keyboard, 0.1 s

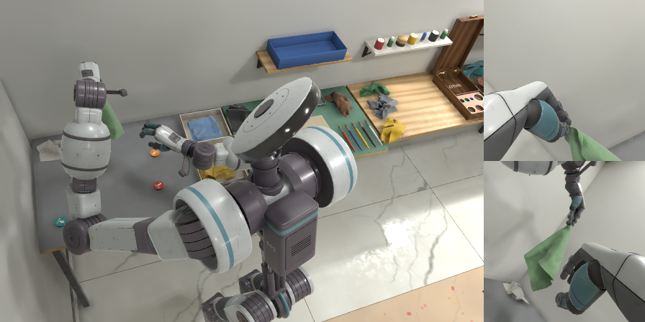R -239 1291 1090, -68 62 40, -54 -79 29, 30, tips 21 33 153, 30 83 154, 6 83 154. L -414 1046 1106, -16 90 39, 34 43 -84, 0, tips 20 -49 153, 30 -64 155, 4 -58 153. Base. Camera 1531, 8 78 61, 99 -10 0

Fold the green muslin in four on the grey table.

R> r8 s3 i1 e1 j3 L> d2 r10 w1
